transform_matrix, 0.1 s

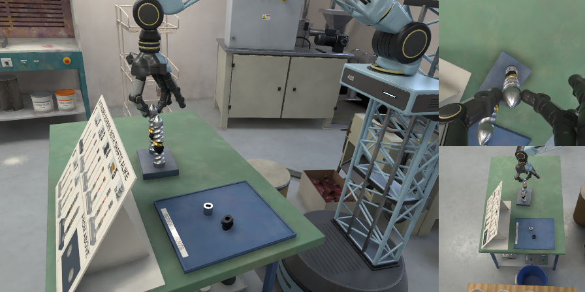R 913 -2 183, -1 0 -100, -80 -60 0, 26, tips 0 -26 175, 30 95 176, 0 23 178, -30 102 174. Camera 948 927 532, -24 -86 -46, -97 24 6
matrix: 0.596 -0.803 -0.007 0.913 -0.803 -0.596 0.002 -0.002 -0.006 0.004 -1.000 0.183; gripper: 0.026; thumb: 0.000 -0.026 0.175; index: 0.030 0.095 0.176; middle: 0.000 0.023 0.178; ring: -0.030 0.102 0.174

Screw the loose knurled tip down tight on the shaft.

matrix: 0.828 -0.560 -0.008 0.913 -0.560 -0.828 -0.001 -0.002 -0.006 0.005 -1.000 0.183; gripper: 0.028; thumb: 0.000 -0.029 0.175; index: 0.030 0.097 0.175; middle: 0.000 0.025 0.177; ring: -0.030 0.104 0.172
